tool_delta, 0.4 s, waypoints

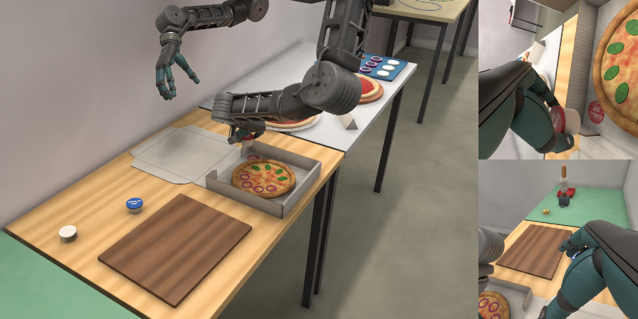R -161 536 1191, 48 82 -32, -53 -2 -85, 96, tips 15 -12 123, 21 106 124, 4 106 125, -13 107 122. L 30 714 1197, -18 83 53, -94 1 -34, 23, tips 15 -18 125, 15 -67 126, 7 -45 64, -10 -42 58. Base. Camera 811, 0 55 83, 100 0 0

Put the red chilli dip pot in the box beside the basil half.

R500500500 L502470516509501512485t501490498i502509498m500500500r500501501
